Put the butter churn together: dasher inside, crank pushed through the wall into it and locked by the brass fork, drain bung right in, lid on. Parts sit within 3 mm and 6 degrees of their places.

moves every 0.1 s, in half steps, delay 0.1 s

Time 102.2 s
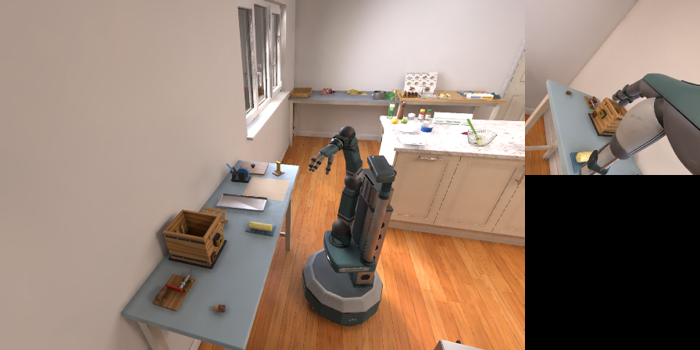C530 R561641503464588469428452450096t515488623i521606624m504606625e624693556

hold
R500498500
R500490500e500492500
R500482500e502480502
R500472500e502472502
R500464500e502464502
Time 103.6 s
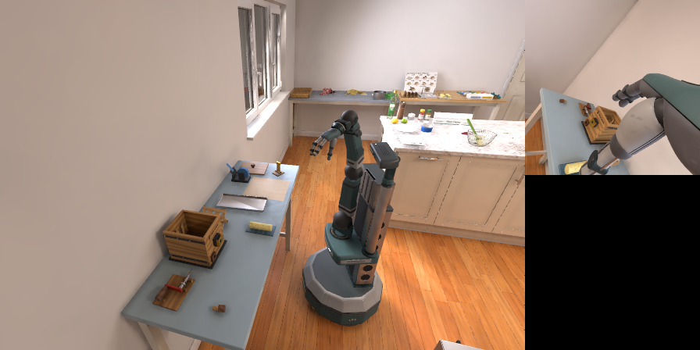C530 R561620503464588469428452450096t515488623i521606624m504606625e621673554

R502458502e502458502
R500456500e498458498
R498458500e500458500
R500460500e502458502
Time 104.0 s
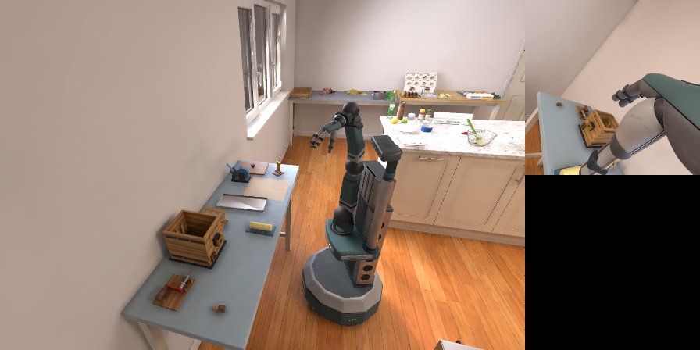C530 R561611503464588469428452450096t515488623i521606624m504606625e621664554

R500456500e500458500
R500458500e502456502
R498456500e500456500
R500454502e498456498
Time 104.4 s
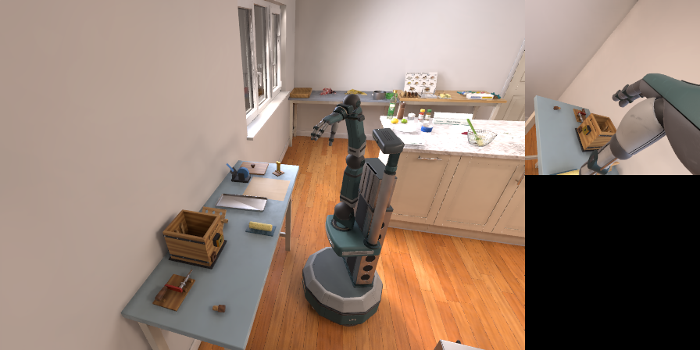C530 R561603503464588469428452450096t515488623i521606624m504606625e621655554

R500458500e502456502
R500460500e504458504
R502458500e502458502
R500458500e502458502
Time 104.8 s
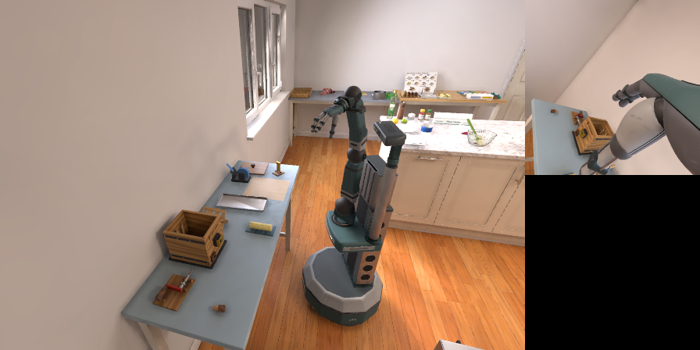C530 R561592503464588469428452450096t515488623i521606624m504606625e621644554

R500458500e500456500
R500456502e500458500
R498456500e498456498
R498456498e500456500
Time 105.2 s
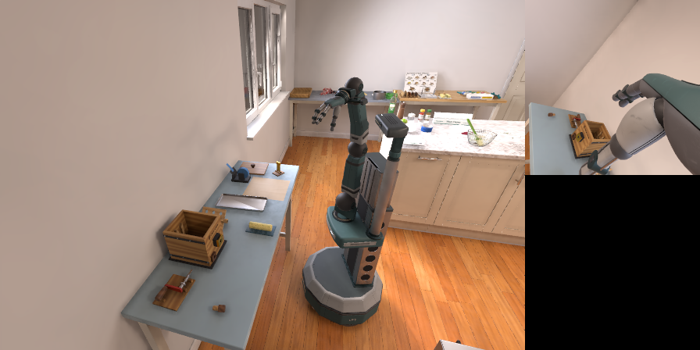C530 R561583503464588469428452450096t515488623i521606624m504606625e621635554

R500458500e502456502
R502462500e511458507
R500470500e522460516
R500478500e517472512
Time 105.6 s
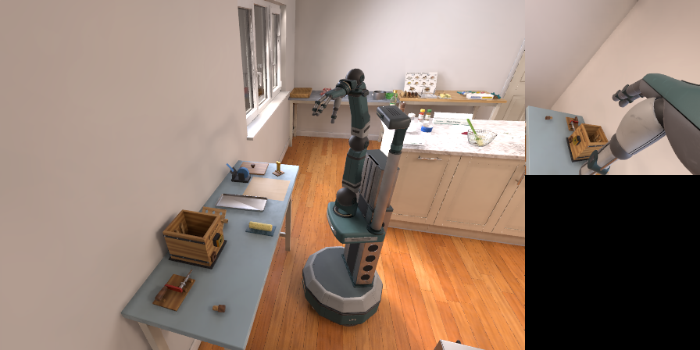C530 R561576503464588469428452450096t515488623i521606624m504606625e622628555

R500488502e507486505
hold
R500498500
hold
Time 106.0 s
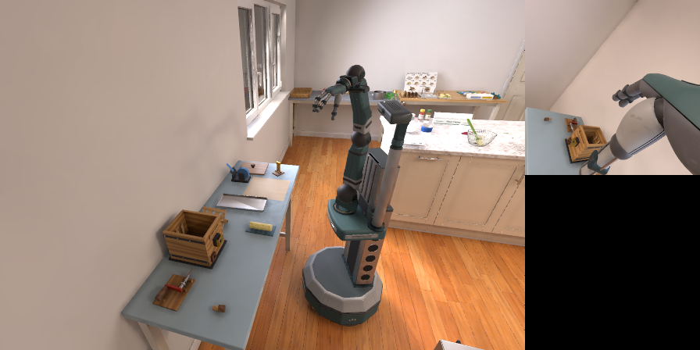C530 R561573503464588469428452450096t515488623i521606624m504606625e624624557

hold
hold
R500498500
R500492500e500492500
R500482500e500482500
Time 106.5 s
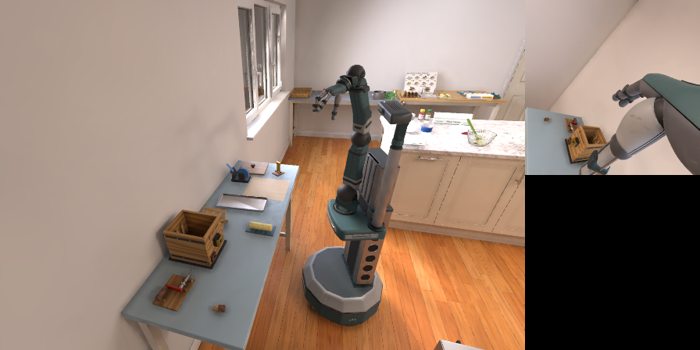C530 R561573503464588469428452450096t515488623i521606624m504606625e624624556

R500472500e500472500
R500464500e500464500
R500456500e498458498
R500450500e489454493
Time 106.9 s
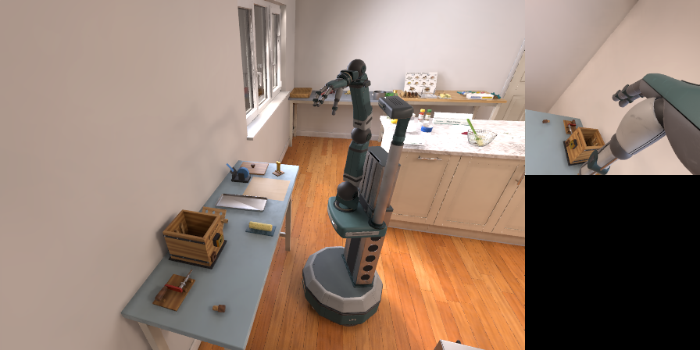C530 R561565503464588469428452450096t515488623i521606624m504606625e624617556

R500446500e480454486
R498452500e489456491
R500456500e498458498
R502458502e502458502
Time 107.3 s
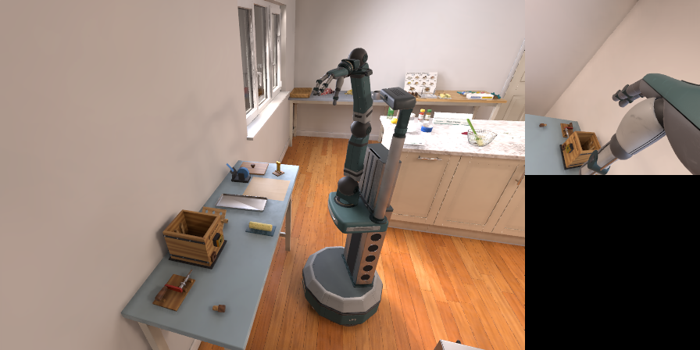C530 R561556503464588469428452450096t515488623i521606624m504606625e621610554

R500456500e500456500
R498456500e498456498
R500458500e500458500
R500460500e504458504
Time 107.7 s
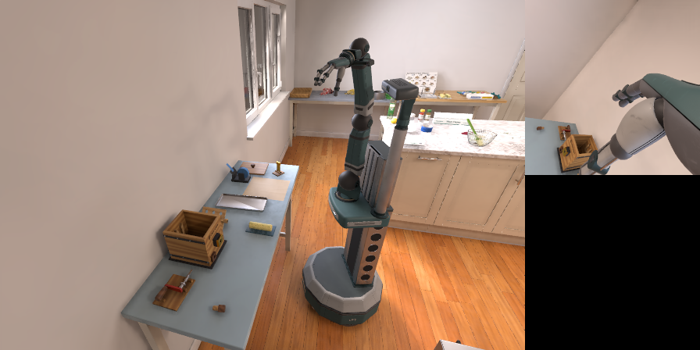C530 R561546503464588469428452450096t515488623i521606624m504606625e621599554

R500458500e502456502
R500458500e502456502
R500454500e498456498
R500452500e496456496
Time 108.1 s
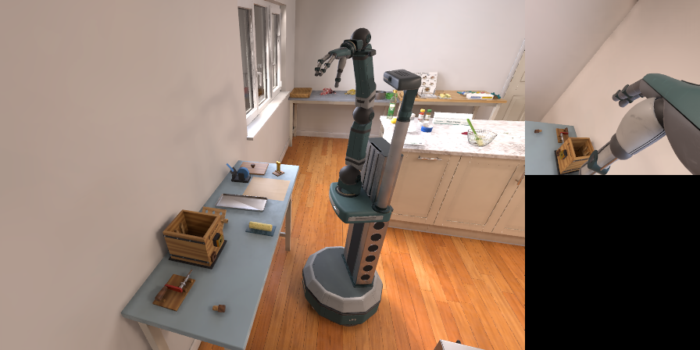C530 R561538503464588469428452450096t515488623i521606624m504606625e622592554

R500456500e502456500
R500458500e502456502
R500456502e500456500
R500454500e498456498
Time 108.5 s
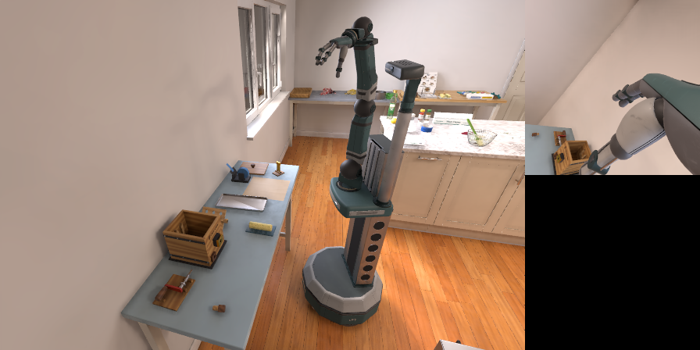C530 R561529503464588469428452450096t515488623i521606624m504606625e621583554

R500456500e502456502
R500458500e504456504
R500458502e502456502
R500458500e500458500
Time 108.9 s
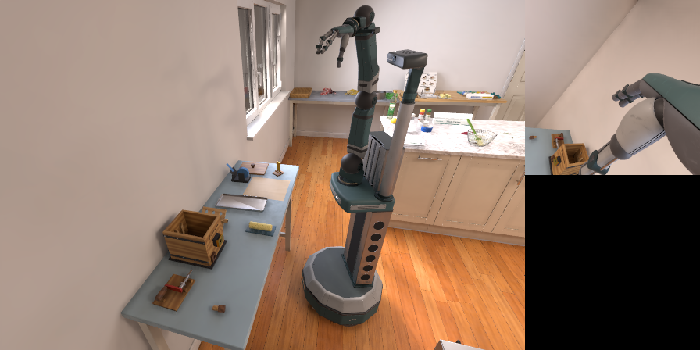C530 R561519503464588469428452450096t515488623i521606624m504606625e622571554

R500456500e498458498
R500458500e500458500
R500458500e502458502
R500462500e509458507
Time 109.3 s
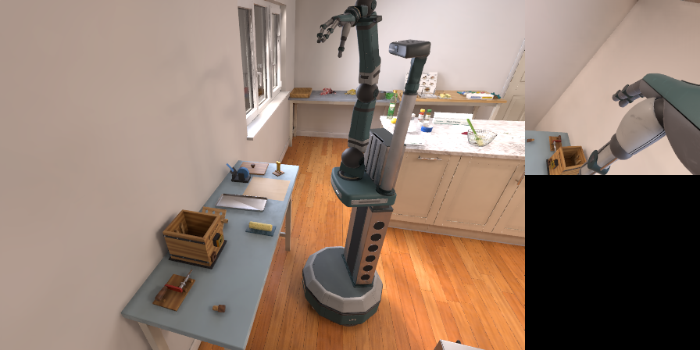C530 R561510503464588469428452450096t515488623i521606624m504606625e621563554

R500468500e520460516
R500478500e518470514
R500486502e509484505
hold
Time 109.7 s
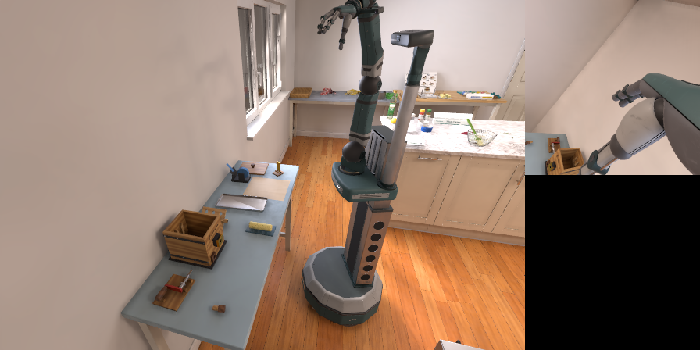C530 R561505503464588469428452450096t515488623i521606624m504606625e624557556

hold
hold
hold
R472524483504498502500t500510501i500490501m500489500
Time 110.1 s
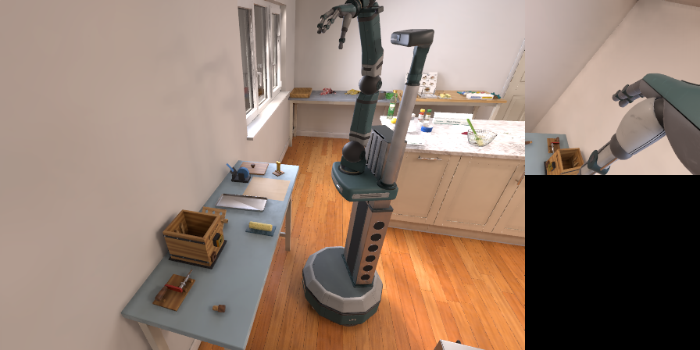C530 R561505503464588469428452450096t515488623i521606624m504606625e624556556

R444552464511496505500t500512501i500488501m500488500
R429566453513494507500t500513501i500487501m500488500
R427568453513494507500t500512500i500489500m500488500
R427570459515496506500t500512500i500489500m500488500
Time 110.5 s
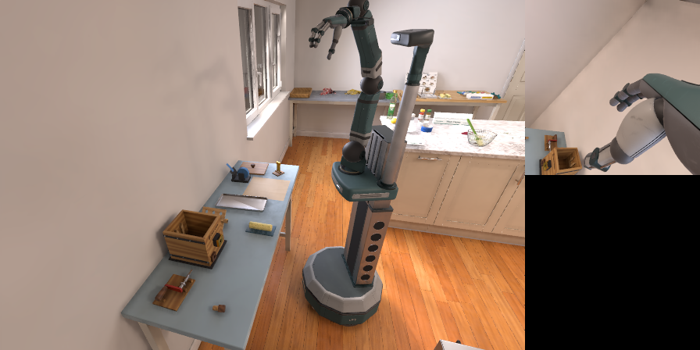C530 R550515496462589474431454445077t515501624i521592626m504594625e627557558

R428574463515496506500t500512500i500490500m500488500
R430578467515494506500t500512500i500489500m500488500
R435584473517494508500t500511500i500488500m500488500
R440588480517494508500t500509500i500495500m500495500
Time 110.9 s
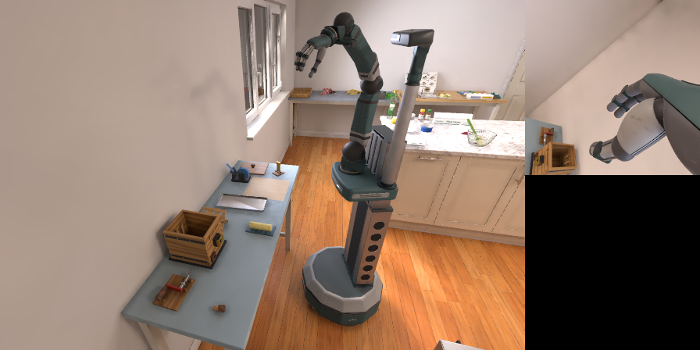C530 R535531489459589482435457437049t515515625i521579626m504579625e626557558

R444590486517494508500t500502500i500495500m500495500
R449594491519494508500t500502500
R451598497519494508500t500502499i500496499
R454598503519494506500t501511498i500492498m500496499
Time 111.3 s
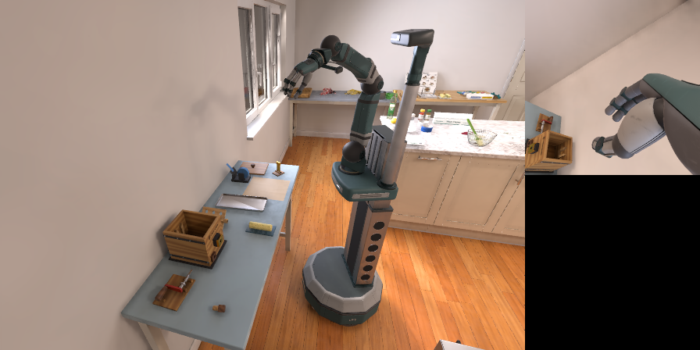C530 R523551487454589492440463429037t515520625i521572626m504572625e627557557

R457598509519494506500t500501500i500499500m500499500
R461598510519494508500i500502501
R467600512519494506500i500504501
R474600517521494506500m500501500
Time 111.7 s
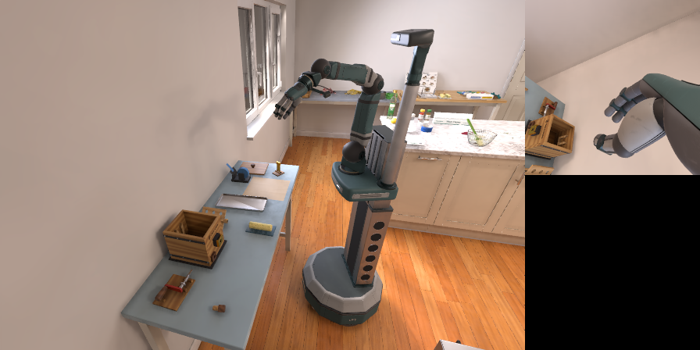C530 R515572488450586502445470422032t515523624i521570626m504571625e627557557

R480602518521492506500
R484604522521492506500
R488604523521492506500
R493604529521492506500
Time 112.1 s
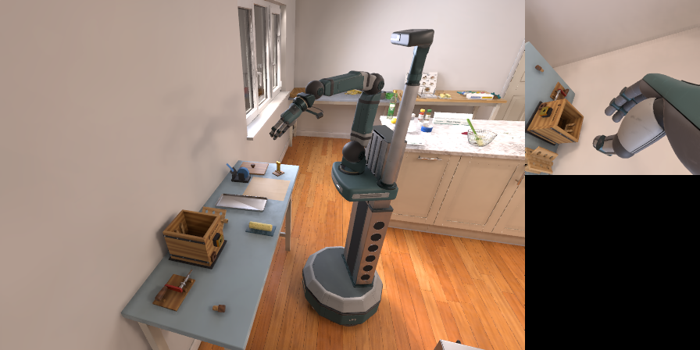C530 R510596493445583513451481415034t515522624i521571626m504571625e627557556

R497602532521492506500
R502602536519492504500
R500602534519494504500
R476596521519494504500
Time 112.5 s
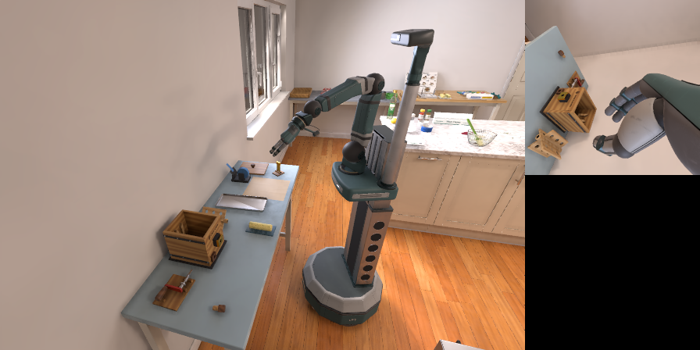C530 R510617500441578521457492410034t515522624i521571626m504571625e627557556

R448588503519494504500
R429584491516494502500
R425582490516494502500
R425580490514492503500
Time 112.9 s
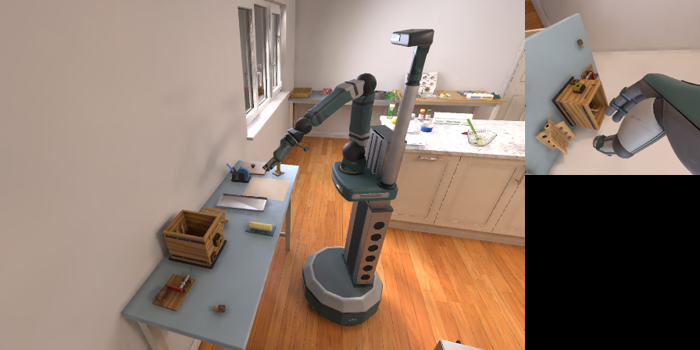C530 R497635500439574527461502408034t515522624i521571626m504571625e610556547

R425580492515492504500
R421578492515492504500
R417574493514494503500
R415570493512494503500
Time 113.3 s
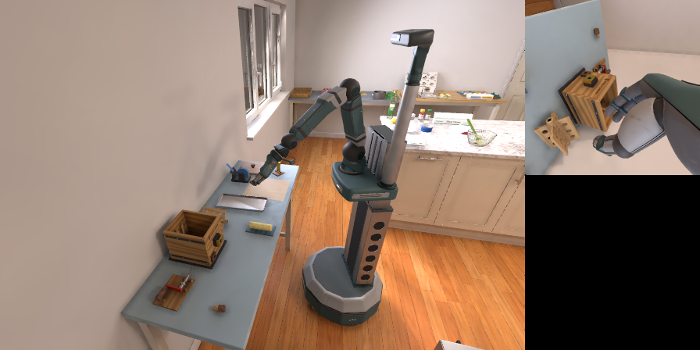C530 R483650499436570532465510407034t515522624i521571626m504571625e594558540

R415570495512494503500
R413568495512494503500
R413568495512494503500
R413568495512494503500
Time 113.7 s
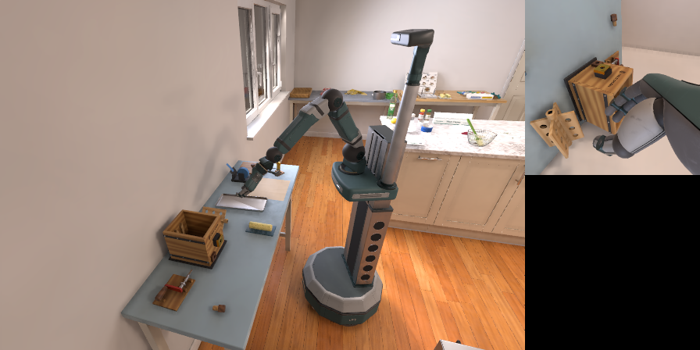C530 R465664498434566535469519407034t515522624i521571626m504571625e574567533

R413568497512494503500
R413566497512494503500
R417564497510494503500
R421558498510494503500
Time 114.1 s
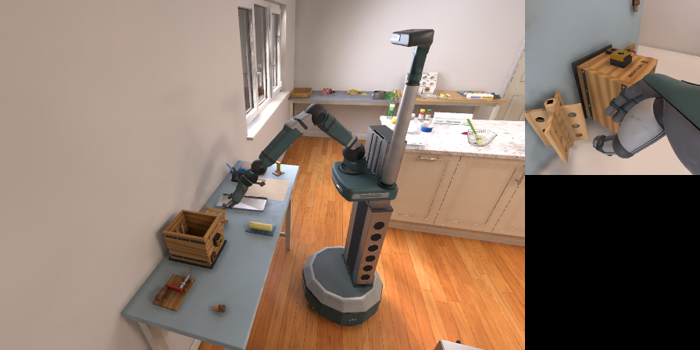C530 R447679498432562538473527408034t515522624i521571626m504571625e557582529

R426554502510496501500
R432548501508496501500
R438544501508496501500
R446538500506496501500
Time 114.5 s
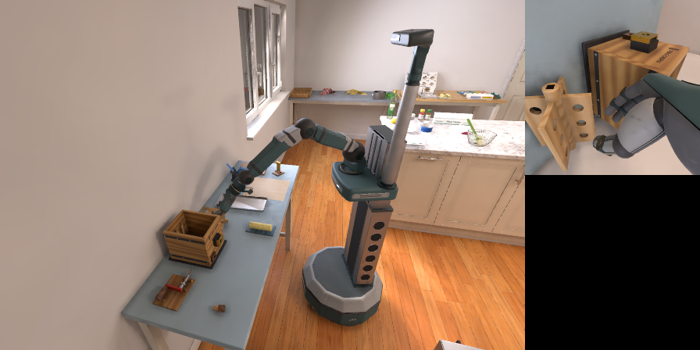C530 R432690499430559540475533409034t515522624i521571626m504571625e545597527

R454532501506496501500
R472518501
hold
hold
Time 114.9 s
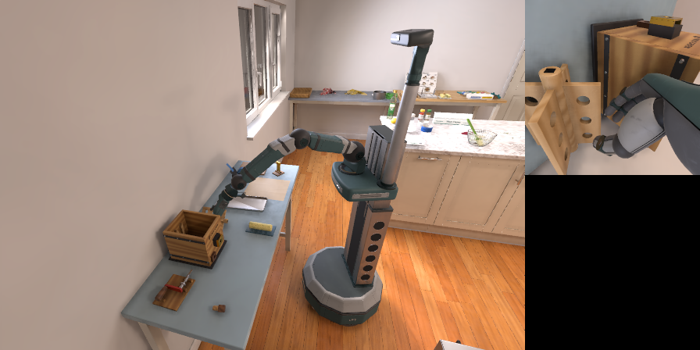C530 R424696499429558541477536410034t515522624i521571626m504571625e539610526

hold
hold
hold
R490512503498502500500
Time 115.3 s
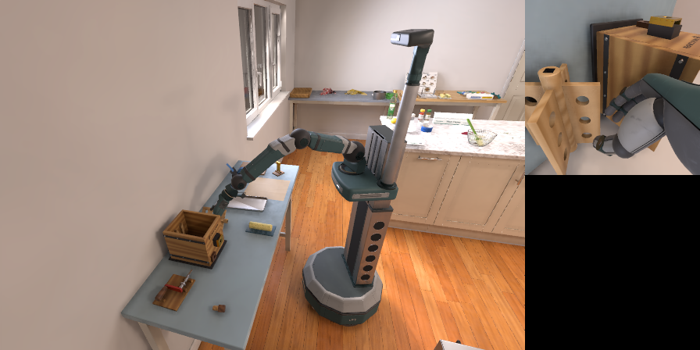C530 R424696499429558541477536410034t515522624i521571626m504571625e539609526

R483526506
R479532506498504500500
R480528504
R484522504498502502500
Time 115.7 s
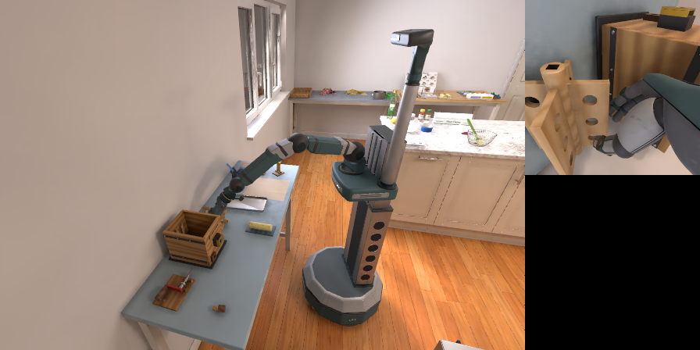C530 R421700500430558542475535410034t515522624i521571626m504571625e537615526

R488518503
R492510503
hold
hold
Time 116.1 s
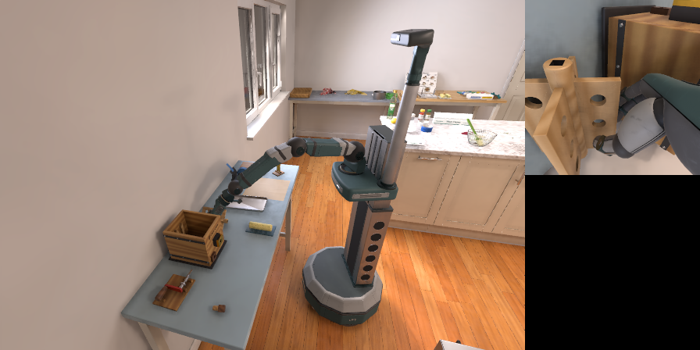C530 R418704501430558542474535410034t515522624i521571626m504571625e535620526

hold
Rt500505500i500494500m500495500
hold
Rt500505500i500494500m500495500
Rt500504500i500494500m500495500
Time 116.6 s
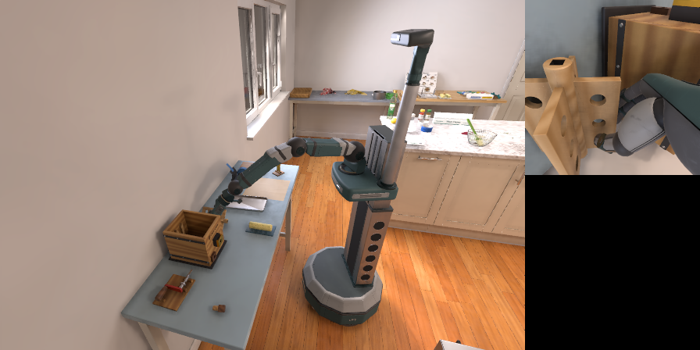C530 R418704501430558542474535410026t515526624i521566626m504567625e536620526

Rt500504500i500494500m500495500
Rt500504500i500494500m500495500
Rt500504500i500494500m500495500
Rt500504500i500494500m500495500
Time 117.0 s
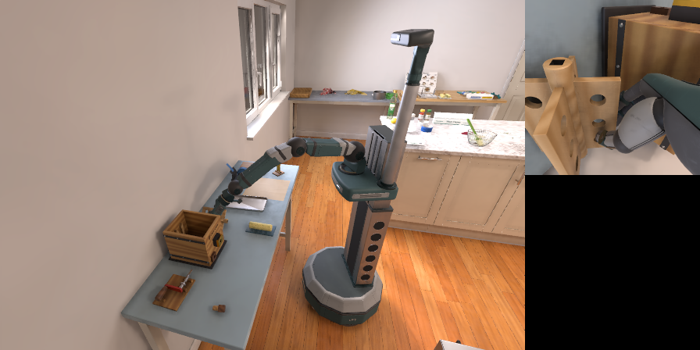C530 R418704500430558542474535410014t515531624i521559626m504561626e536620526

Rt500504500i500494500m500500499
Rt500505500i500493500m500501500
Rt500503499i500497499m500497499
Rt501509497i499494497m500494499
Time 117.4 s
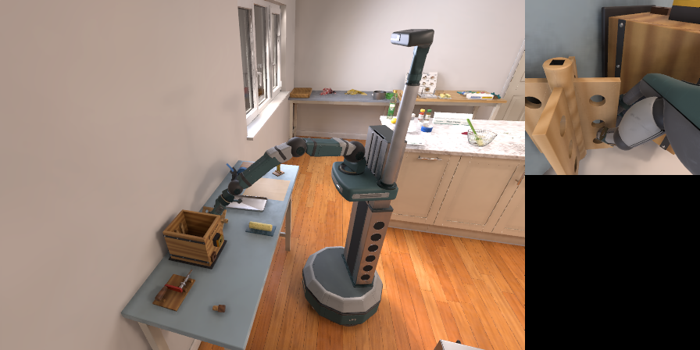C530 R418704501430558542474535410009t515534625i521554626m504561625e536620526

Rt501515494i499490494m500492497
Rt502516494
R500490500t502516495i499490496m500493498
R500474500m500493498
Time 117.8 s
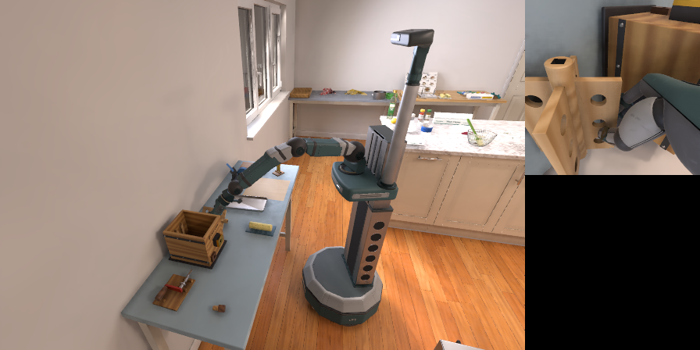C530 R418703501430558542474535410005t515536624i521553625m504558625e536620526

R500454500
R500438500i500489496
R500422500
R500412500i499487494m501499499
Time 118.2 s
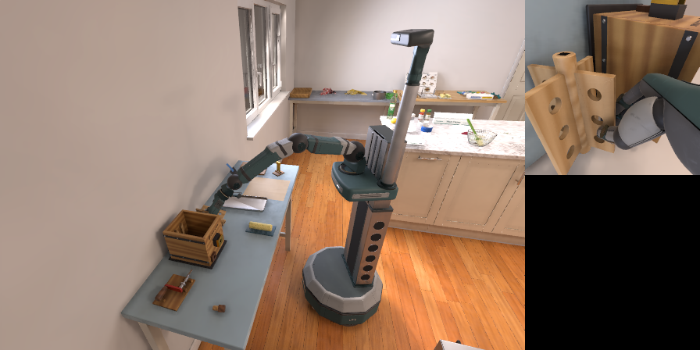C530 R418694500430557542474535410003t517536624i521554626m504555625e537615527

R500400500
R500394502
R500390502
R500390502
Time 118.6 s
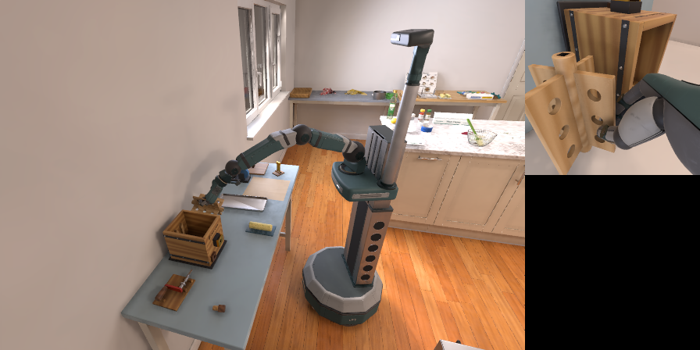C530 R418673500430557542474535410003t517536624i520554625m505555624e541605528

R502390498
R505394491t499515495
R515410472496498500500
R530440441494496501500
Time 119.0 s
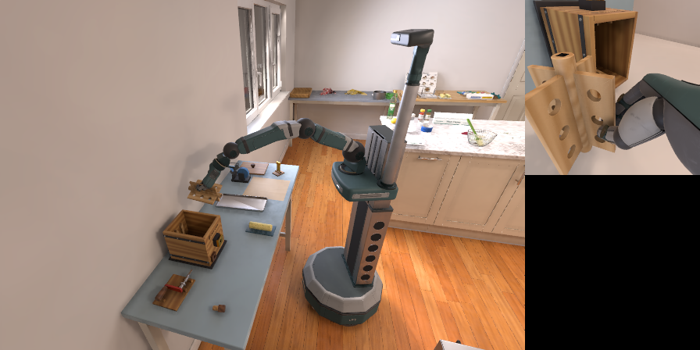C530 R419651499430558541475534409003t516536624i520554625m505555624e544598528

R541468417492492501500
R549478408492492503500
R553480410490492503500
R555480410490492501500
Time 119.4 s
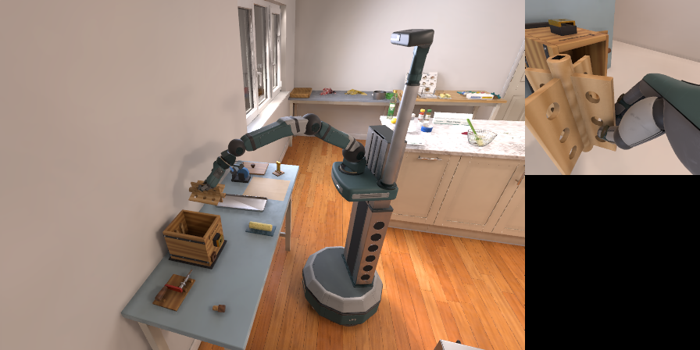C530 R429643480426559533479528406003t516536624i520554625m505555624e552590523

R559484409490490501500
R561488409492490501500
R565490413490490501500
R567492414490490501500
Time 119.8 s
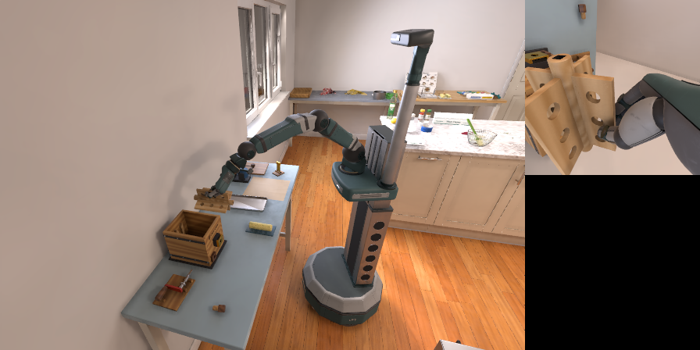C530 R439641463424560526485522404003t516536624i520554625m505555624e557586519

R569492414490490501500
R570494416490490499500
R572494418490490499500
R576494422490490499500
